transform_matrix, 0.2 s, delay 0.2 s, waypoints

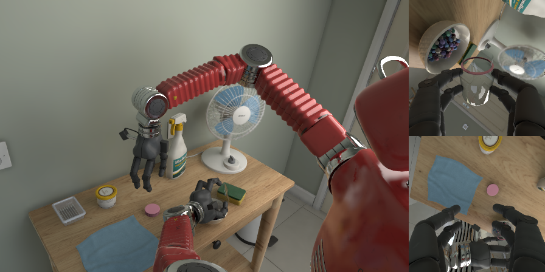R 547 -296 197, 0 0 -100, -27 -96 0, 59, tips 18 -37 147, 18 37 147, -18 37 147, -18 -37 147. L 342 -353 115, -43 -86 -28, 38 -45 81, 50, tips 19 33 146, 18 -33 146, -18 -34 146, -18 33 146. Camera 410 367 710, -1 -88 -47, -99 -4 10
right matrix: 0.964 -0.267 -0.001 0.547 -0.267 -0.964 0.002 -0.296 -0.001 -0.001 -1.000 0.197; gripper: 0.059; thumb: 0.018 -0.037 0.147; index: 0.018 0.037 0.147; middle: -0.018 0.037 0.147; ring: -0.018 -0.037 0.147
left matrix: 0.820 0.381 -0.428 0.342 -0.240 -0.451 -0.860 -0.353 -0.520 0.807 -0.278 0.115; gripper: 0.050; thumb: 0.019 0.033 0.146; index: 0.018 -0.033 0.146; middle: -0.018 -0.034 0.146; ring: -0.018 0.033 0.146

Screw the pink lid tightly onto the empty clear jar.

right matrix: 0.961 -0.278 0.002 0.553 -0.278 -0.961 -0.001 -0.305 0.002 0.000 -1.000 0.186; index: 0.018 0.038 0.147; middle: -0.018 0.038 0.147; ring: -0.018 -0.038 0.147
left matrix: 0.958 -0.042 -0.284 0.356 -0.273 -0.440 -0.855 -0.340 -0.089 0.897 -0.433 0.117; gripper: 0.036; thumb: 0.019 0.003 0.136; index: 0.018 0.009 0.129; middle: -0.018 0.009 0.129; ring: -0.018 -0.009 0.129
